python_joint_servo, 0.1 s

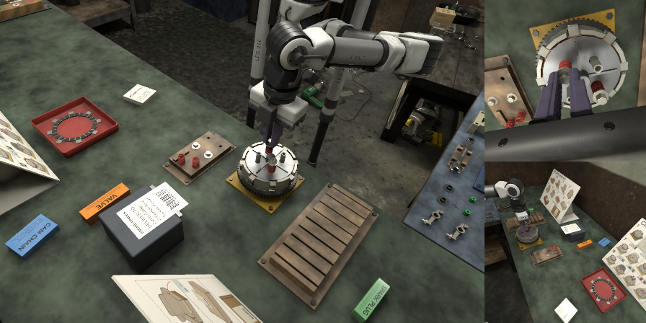R joints -65 103 73 110 72 101 149, 675 56 117, 0 0 -100, 32 95 0, 11. Torso joints 544. Base. Camera 1192 152 610, -64 -20 -74, -36 93 7
arm.servo_j([-1.129, 1.792, 1.280, 1.925, 1.254, 1.759, 2.603])
arm.gripper.move(0.011)
torso.move(0.544)
base.move(0.000, 0.000, 0.000)

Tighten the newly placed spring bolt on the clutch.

arm.servo_j([-1.135, 1.798, 1.282, 1.931, 1.254, 1.747, 2.840])
arm.gripper.move(0.026)
